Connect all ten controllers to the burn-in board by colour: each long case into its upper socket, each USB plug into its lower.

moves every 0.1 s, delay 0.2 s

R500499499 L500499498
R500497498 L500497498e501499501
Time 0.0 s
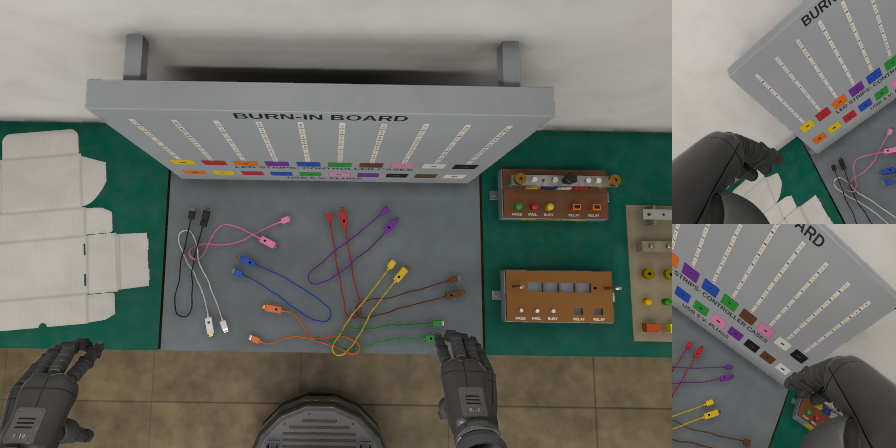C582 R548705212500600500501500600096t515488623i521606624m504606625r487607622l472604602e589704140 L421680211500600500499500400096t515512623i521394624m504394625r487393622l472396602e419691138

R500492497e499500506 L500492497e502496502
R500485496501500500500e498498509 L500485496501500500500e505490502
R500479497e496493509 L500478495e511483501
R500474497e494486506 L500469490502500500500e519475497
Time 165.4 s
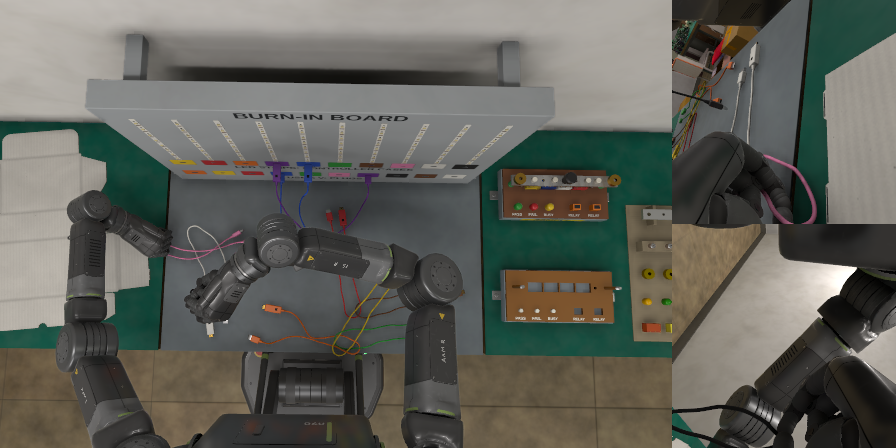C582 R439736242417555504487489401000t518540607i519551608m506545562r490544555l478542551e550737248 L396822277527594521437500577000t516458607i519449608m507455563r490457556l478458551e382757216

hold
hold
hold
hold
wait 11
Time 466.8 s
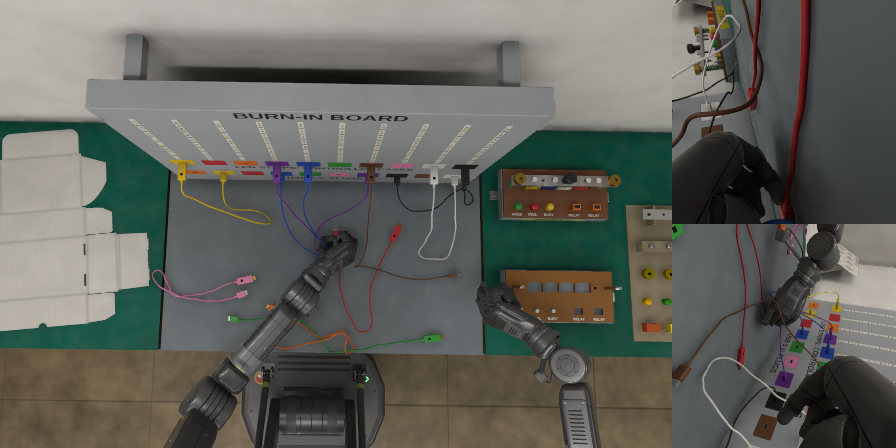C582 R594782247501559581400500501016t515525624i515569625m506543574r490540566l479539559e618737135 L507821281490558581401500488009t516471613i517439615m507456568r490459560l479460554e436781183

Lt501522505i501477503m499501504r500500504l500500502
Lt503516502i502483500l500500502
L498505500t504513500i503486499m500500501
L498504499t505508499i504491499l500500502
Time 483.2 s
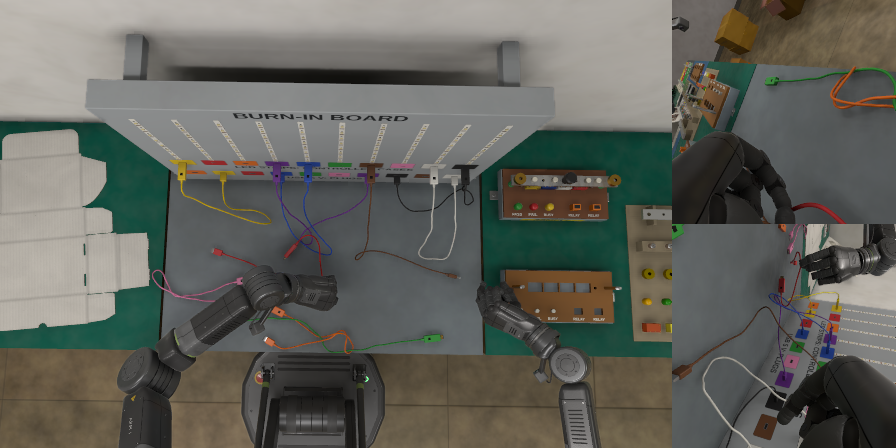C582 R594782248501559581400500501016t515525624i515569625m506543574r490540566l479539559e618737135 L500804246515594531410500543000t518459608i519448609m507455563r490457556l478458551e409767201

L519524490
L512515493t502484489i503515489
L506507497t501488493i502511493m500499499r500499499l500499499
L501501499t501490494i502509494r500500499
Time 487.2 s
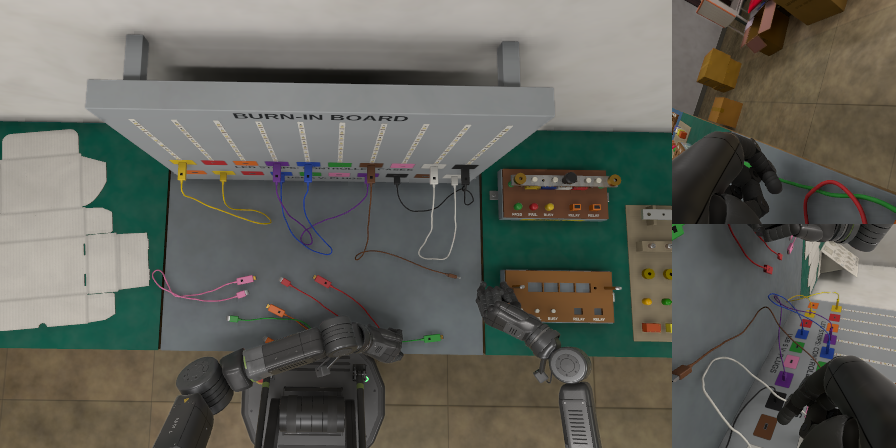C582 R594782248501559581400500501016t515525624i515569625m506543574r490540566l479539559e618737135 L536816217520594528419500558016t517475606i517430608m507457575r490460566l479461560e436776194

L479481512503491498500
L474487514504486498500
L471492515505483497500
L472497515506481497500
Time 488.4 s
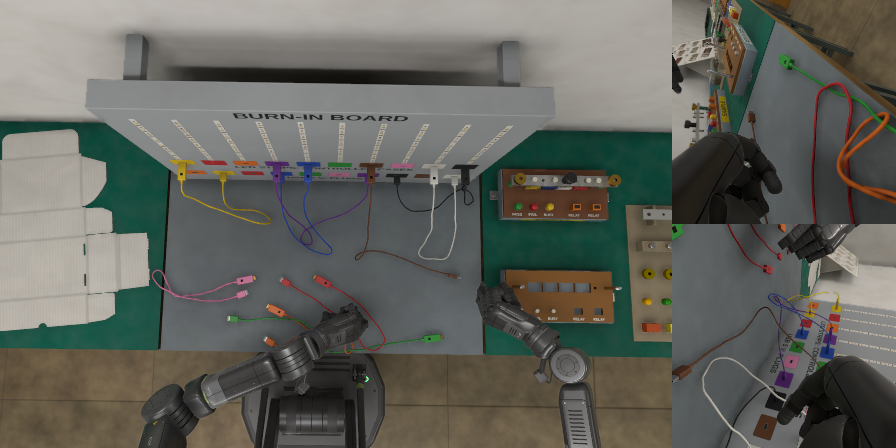C582 R594782247501559581400500501016t515525624i515569625m506543574r490540566l479539559e618737135 L510808232501585553400500501016t517475606i517430608m507457575r490460566l479461560e417782179

L480500510507480501500
L480500510507480502500
L481500511507481502500
L480500511507481503500
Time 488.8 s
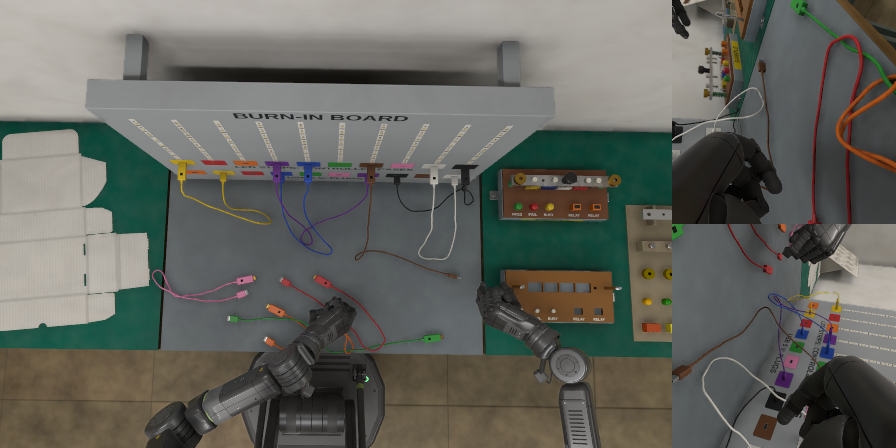C582 R594782247501559581400500501016t515525624i515569625m506543574r490540566l479539559e618737135 L501808236485580559403500475016t517475606i517430608m507457575r490460566l479461560e418785169

L479500512506481503500
L479500512506480504500
L479500512506480504500
L478500512506481504500
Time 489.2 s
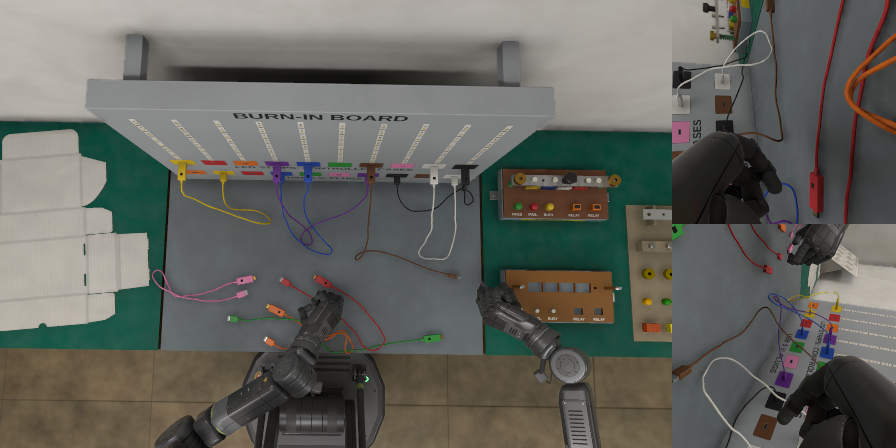C582 R594782247501559581400500501016t515525624i515569625m506543574r490540566l479539559e618737135 L493808240467574559413500451016t517475606i517430608m507457575r490460566l479461560e423788161

L477500513506481505500
L475502515505481505500
L474504515505481505500
L475508514504482505500
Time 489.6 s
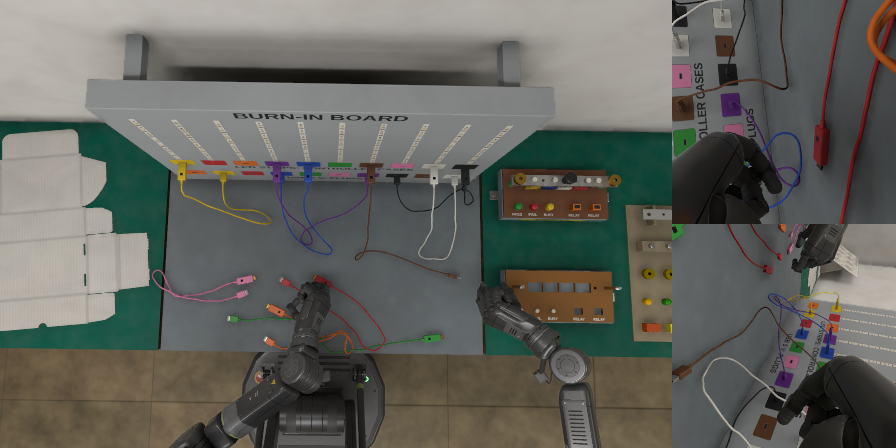C582 R594782247501559581400500501016t515525624i515569625m506543574r490540566l479539559e618737135 L482808246445566552431500428016t517475606i517430608m507457575r490460566l479461560e430789157

L478513513503484505500
L484517509502488504500
L492519505502493502500
L498515501501497501500
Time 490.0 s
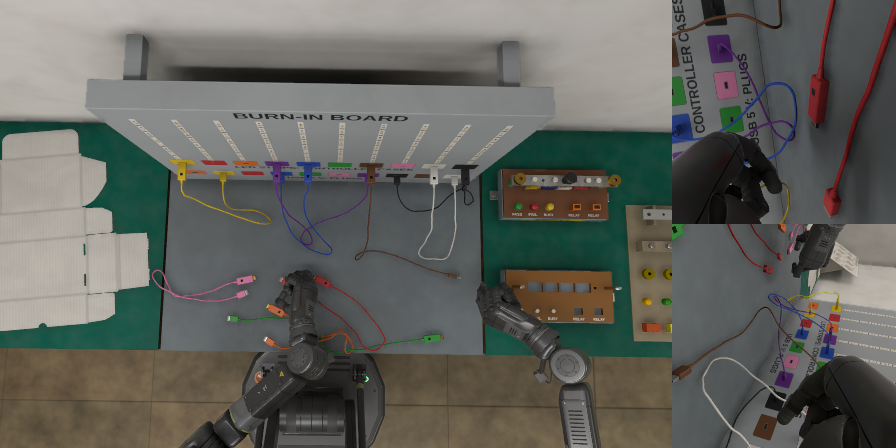C582 R594782247501559581400500501016t515525624i515569625m506543574r490540566l479539559e618737135 L474812250432560542447500415016t517475606i517430608m507457575r490460566l479461560e434789158

L500508500
hold
hold
hold
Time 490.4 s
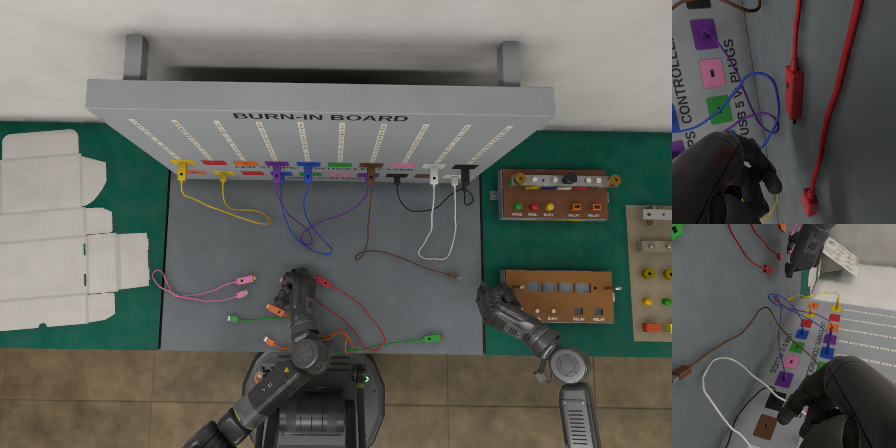C582 R594782247501559581400500501016t515525624i515569625m506543574r490540566l479539559e618737135 L473816250430559540451500413016t517475606i517430608m507457575r490460566l479461560e436788158

hold
L499500501
hold
L499500502
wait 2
L500500500
L500501500t500497500i500503500
L499507500500501500500t500495500i500505500
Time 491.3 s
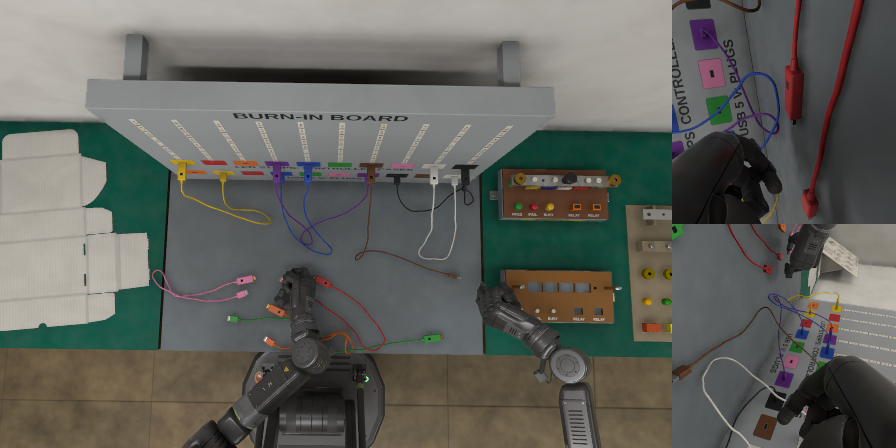C582 R594782247501559581400500501016t515525624i515569625m506543574r490540566l479539559e618737135 L473817250430559540451500413016t517475606i517430608m507457575r490460566l479461560e436788158

L499513500500502500500
L499515500i501505500
L500512501i501505500
L499507501t500499500i500505500
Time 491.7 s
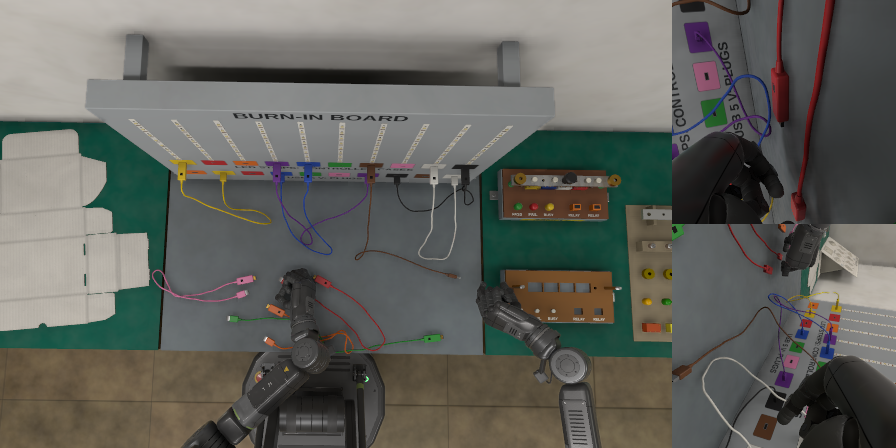C582 R594782247501559581400500501016t515525624i515569625m506543574r490540566l479539559e618737135 L473820250430559541449500414010t517471607i517435608m507457575r490460566l479461560e435788158

Lt500498500i500505500
Lt501497500i501505500
Lt501496500i500501500
Lt501499499i501502499m500500499
Lt501497498i501504497m500500498r500500498l500500498
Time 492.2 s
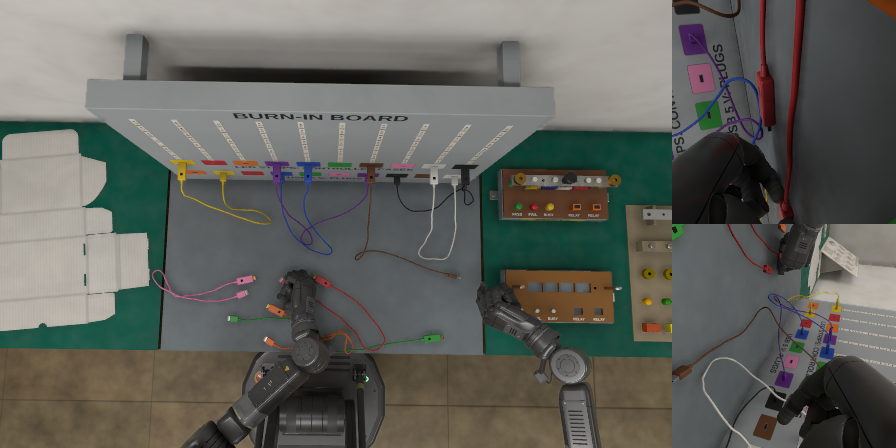C582 R594782247501559581400500501016t515525624i515569625m506543574r490540566l479539559e618737135 L473822250430559542449501414005t517468607i518440608m507457575r490460566l479461560e435788158

Lt501495497i501507496m500500497r500500497
Lm500500497r500500497l501500497
Lt501494498i501508497m500500497r500500497
Lm500500497r500500497l501500498
Lm500500497r500500497l500500498
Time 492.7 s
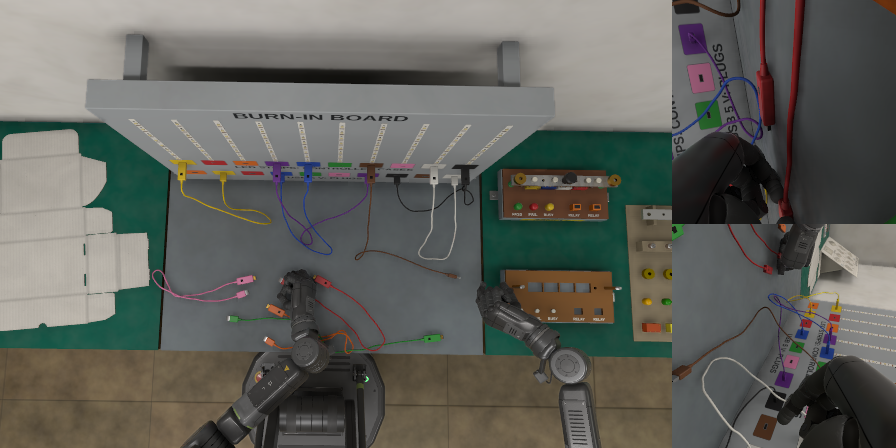C582 R594782247501559581400500501016t515525624i515569625m506543574r490540566l479539559e618737135 L473822250430559541449500414004t517467606i518440608m507457571r490460563l479461557e435788158

L499498500t501489495i502512494m500500497r500500497l500500498
L499492500t503483491i504517490m500500497l500500498
L499483501t502484491i503516490m500500497r500499498l500499498
L499476501t501489494i502512493m500500497r500499498l500499498
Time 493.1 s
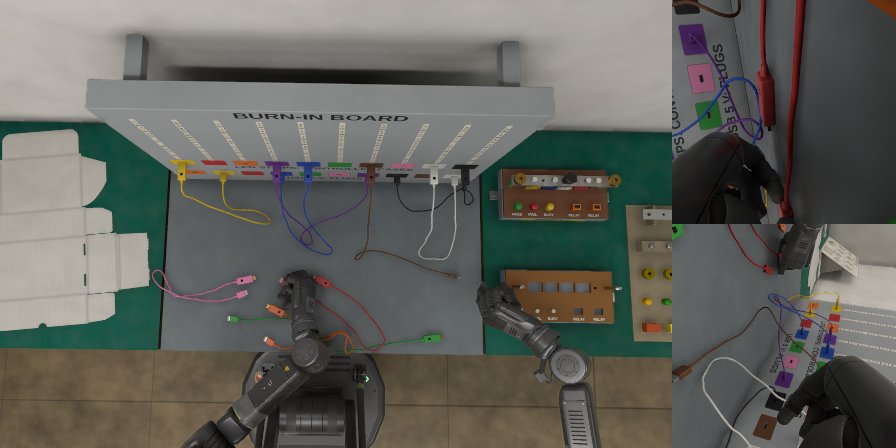C582 R594782247501559581400500501016t515525624i515569625m506543574r490540566l479539559e618737135 L473822250430559541449500414004t517467606i518441608m507457568r491460560l479461555e435788158

L499471501t500492496i501509495m500500497l500499498
L499466501m500499498r499499498e501499505
L498461502i502509495l500499499e495498516
L497456504m500498499r499499499e495497520
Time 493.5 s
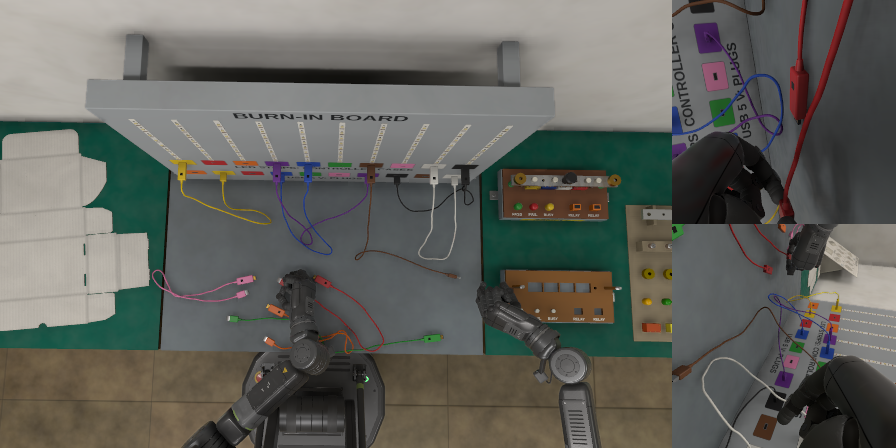C582 R594782247501559581400500501016t515525624i515569625m506543574r490540566l479539559e618737135 L473814250430559541449500414004t518467607i518441608m507457564r491459558l479459552e436788158

L493453510e494495528
L489452518r500498499e494493535
L486458523497502499500e491491539
L486469523493505498500e488489537
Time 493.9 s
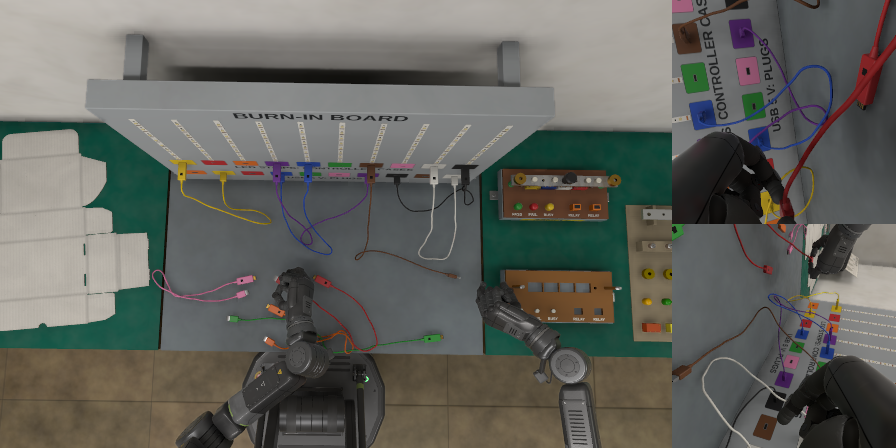C582 R594782247501559581400500501016t515525624i515569625m506543574r490540566l479539559e618737135 L472797252431559542449500414005t517467607i518441608m507455562r490459556l478459551e434787165

L486480522489508498500e481486538
L486485522487510498500e474481542
L486489524485512498500i502510494e470476544
L487493524484514498500t501490494i502511493e471474540
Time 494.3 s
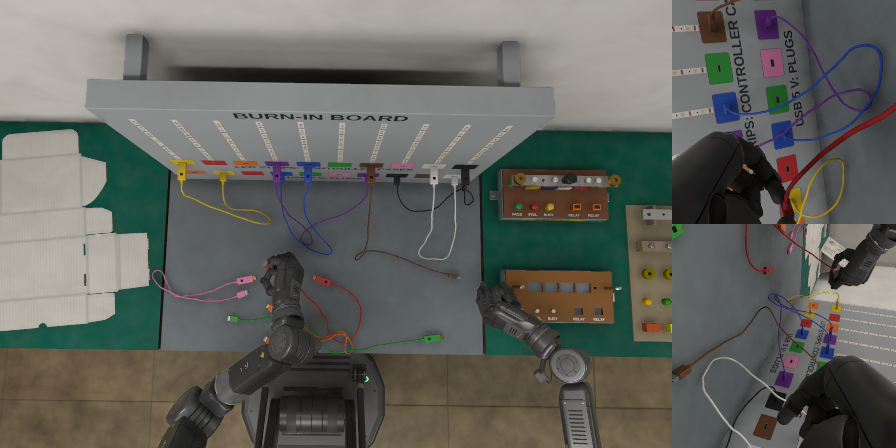C582 R594782248501559581400500501016t515525624i515569625m506543574r490540566l479539559e618737135 L467785260434563541444495417005t517467607i518441608m507455562r490457556l478458551e428783179

L488497524484515499500t501488493i502513492e477477531
L488501524485515499500t502486493i503515491
L489504525487516500500t502484491i504516489
L488508526490518500500t502482490i504518488
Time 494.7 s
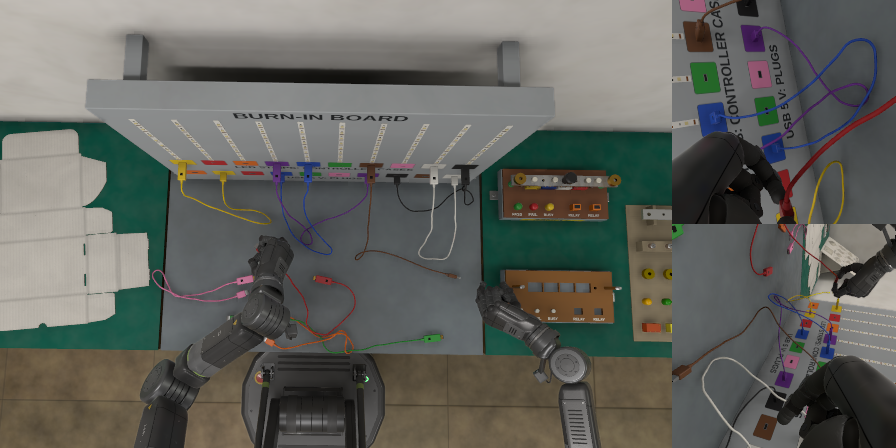C582 R594782248501559581400500501016t515525624i515569625m506543574r490540566l479539559e618737135 L463782269442572538430480431005t517467606i518441608m507455562r490457556l478458551e417774195

L489510526494520500500
L489513525499521500500
L489514525503520498500
L490514524507519496500
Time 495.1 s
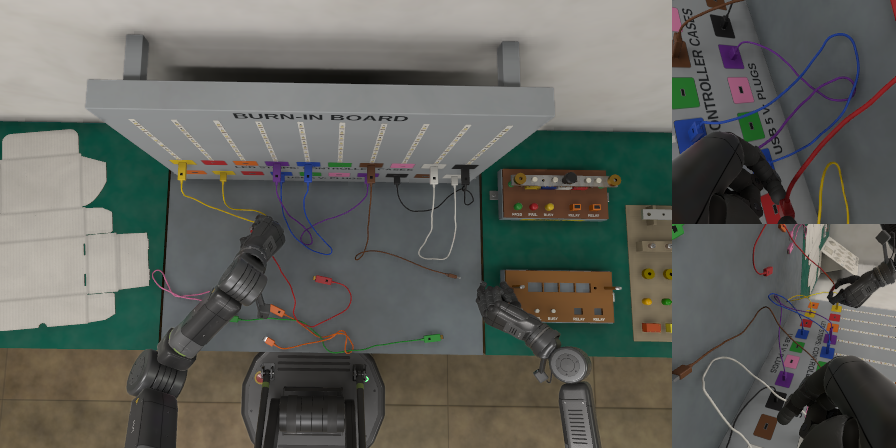C582 R594782248501559581400500501016t515525624i515569625m506543574r490540566l479539559e618737135 L459785279451577540417471453005t518467607i518441608m507454562r490457556l478458551e412768201

L491513523510517495500
L492514521512516493500
L493514521513516492500
L494514520513515491500
